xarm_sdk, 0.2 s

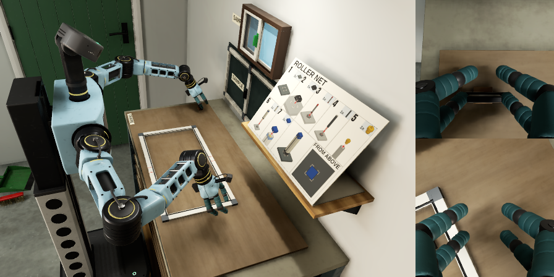R 458 -366 102, 42 -20 -88, -43 -90 0, 37, tips 19 -26 131, 19 27 131, -19 27 131, -19 -27 131. L 660 407 56, 50 0 -87, 0 -100 0, 19, tips 19 20 129, 19 -15 128, -19 -28 131, -19 28 131. Base. Camera 122 -1026 937, 30 74 -60, 94 -34 6
right.set_servo_cartesian([458.0, -366.4, 101.7, -180.0, -27.8, -25.6])
right.set_gripper_position(280)
right.move_thumb(18.6, -26.3, 131.4)
right.move_index(18.6, 26.8, 131.3)
right.move_middle(-18.6, 26.8, 131.2)
right.move_ring(-18.6, -27.0, 130.7)
left.set_servo_cartesian([660.5, 406.9, 55.6, 179.9, -30.0, 0.0])
left.set_gripper_position(144)
left.move_thumb(18.7, 19.8, 129.3)
left.move_index(18.6, -15.3, 128.1)
left.move_middle(-18.6, -28.2, 131.0)
left.move_ring(-18.6, 27.8, 130.8)
base.move(0.0, 0.0, 0.0)

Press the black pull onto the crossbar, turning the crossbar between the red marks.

right.set_servo_cartesian([457.8, -366.5, 101.7, -180.0, -27.8, -25.6])
right.set_gripper_position(279)
right.move_index(18.6, 26.7, 131.4)
right.move_middle(-18.6, 26.7, 131.3)
right.move_ring(-18.6, -27.1, 130.7)
left.set_servo_cartesian([648.5, 374.4, 72.8, 179.9, -30.0, 0.0])
left.set_gripper_position(0)
left.move_thumb(18.7, 7.8, 124.3)
left.move_index(18.6, -0.3, 121.1)
left.move_middle(-18.6, 1.9, 120.0)
left.move_ring(-18.6, -1.2, 119.8)
